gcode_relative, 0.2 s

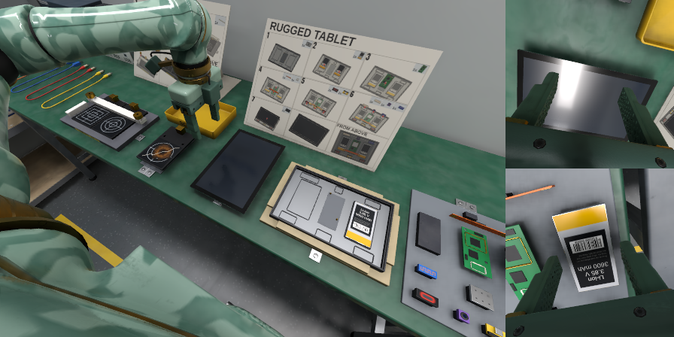R 509 -399 838, 1 0 -100, 0 -100 0, 64. L 454 320 934, 0 0 -100, 100 1 0, 66. Base. Camera 174 36 1264, 53 29 -80, 49 -87 0

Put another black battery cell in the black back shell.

T1 G91 G1 X-1.0 Y0.2 Z-5.6
